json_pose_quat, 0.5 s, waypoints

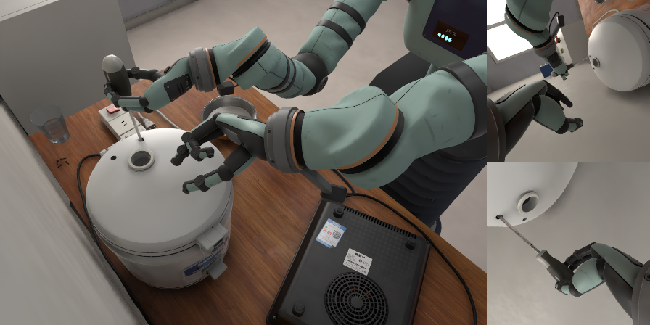R 693 -267 391, 42 -90 -9, 90 43 -8, 23, tips 12 20 104, 19 57 105, 5 56 105. L 723 -45 427, 85 -25 -47, 28 96 0, 15, tips 13 -20 104, 13 -59 105, 5 -37 62. Camera 834 185 778, -39 -45 -80, -76 65 1
{"right": {"position": [0.693, -0.267, 0.391], "rotation": [0.556, 0.372, 0.637, -0.383], "gripper": 0.023, "thumb": [0.012, 0.020, 0.104], "index": [0.019, 0.057, 0.105], "middle": [0.005, 0.056, 0.105]}, "left": {"position": [0.723, -0.045, 0.427], "rotation": [0.511, 0.122, 0.848, -0.074], "gripper": 0.015, "thumb": [0.013, -0.020, 0.104], "index": [0.013, -0.059, 0.105], "middle": [0.005, -0.037, 0.062]}}

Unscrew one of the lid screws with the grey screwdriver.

{"right": {"position": [0.685, -0.270, 0.388], "rotation": [0.621, 0.258, 0.688, -0.272], "gripper": 0.008, "thumb": [0.015, 0.035, 0.101], "index": [0.019, 0.050, 0.103], "middle": [0.005, 0.049, 0.102]}, "left": {"rotation": [0.512, 0.121, 0.847, -0.074], "index": [0.012, -0.059, 0.105], "middle": [0.005, -0.037, 0.063]}}
